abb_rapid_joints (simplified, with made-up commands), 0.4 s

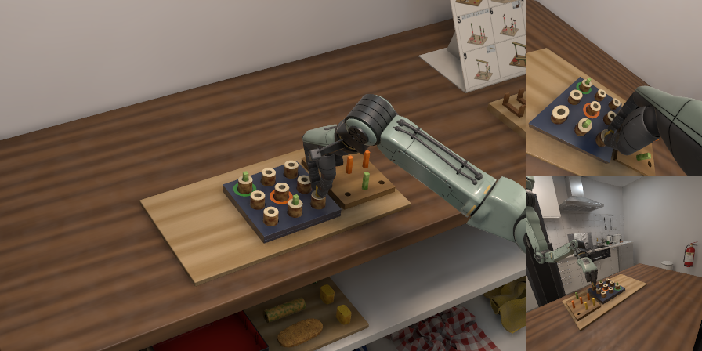R joints -29 0 109 -21 -79 34, 531 185 80, 0 0 -100, 99 -11 0, 0, tips 20 40 149, 22 64 151, 8 53 80, -14 50 71. Torso joints 744. Camera -551 975 1174, 66 -41 -63, -50 -87 3
MoveAbsJ [-28.7,0.1,109.4,-20.6,-78.7,33.6], v10, fine, tool0;
g_MoveTo 0.0;
Set_thumb [19.5,40.0,149.3];
Set_index [22.1,64.0,150.7];
Set_middle [8.2,52.9,80.2];
Set_ring [-14.0,50.4,71.0];
Set_torso [743.9];

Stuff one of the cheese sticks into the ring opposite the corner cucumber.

MoveAbsJ [-28.7,-0.1,109.1,-20.6,-78.1,33.9], v10, fine, tool0;
Set_thumb [21.1,48.4,147.4];
Set_index [22.3,62.6,149.6];
Set_middle [8.2,52.9,80.1];
Set_ring [-14.0,50.5,71.1];
